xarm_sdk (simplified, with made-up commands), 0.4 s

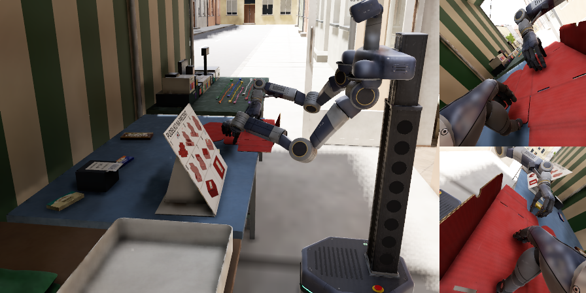R 520 -312 815, 3 3 -100, 14 99 3, 96, tips 15 -12 122, 21 105 125, 4 107 125, -13 107 122, -28 105 102. L 600 -78 829, 18 -43 -89, -33 82 -46, 37, tips 13 -18 125, 21 -70 125, 4 -70 125, -12 -71 122, -28 -72 109. Base. Camera 319 1761 1398, 18 -93 -31, -98 -18 -1
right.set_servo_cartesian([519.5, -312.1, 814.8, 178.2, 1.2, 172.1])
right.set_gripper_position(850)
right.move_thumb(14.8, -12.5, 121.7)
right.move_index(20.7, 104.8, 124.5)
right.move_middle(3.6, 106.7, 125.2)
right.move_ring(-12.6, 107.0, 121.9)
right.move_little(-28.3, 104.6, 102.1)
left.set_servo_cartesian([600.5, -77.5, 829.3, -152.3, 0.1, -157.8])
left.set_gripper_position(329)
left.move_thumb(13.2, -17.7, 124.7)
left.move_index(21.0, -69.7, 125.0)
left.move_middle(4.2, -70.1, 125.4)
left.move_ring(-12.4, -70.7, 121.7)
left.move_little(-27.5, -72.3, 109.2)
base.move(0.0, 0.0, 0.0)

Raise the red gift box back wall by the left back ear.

right.set_servo_cartesian([519.1, -310.8, 796.3, 179.8, 0.1, 171.8])
right.set_gripper_position(784)
right.move_thumb(15.5, -7.4, 122.7)
right.move_index(20.7, 106.3, 123.9)
right.move_middle(2.6, 104.5, 127.3)
right.move_ring(-12.6, 107.2, 121.8)
right.move_little(-27.7, 104.8, 101.6)
left.set_servo_cartesian([602.0, -87.4, 852.6, -151.8, 0.2, -158.3])
left.set_gripper_position(224)
left.move_thumb(15.6, -26.8, 123.9)
left.move_index(21.0, -69.2, 125.1)
left.move_middle(4.1, -70.2, 124.9)
left.move_ring(-12.4, -70.0, 121.7)
left.move_little(-27.5, -72.0, 109.1)
base.move(-0.1, -0.1, 0.0)
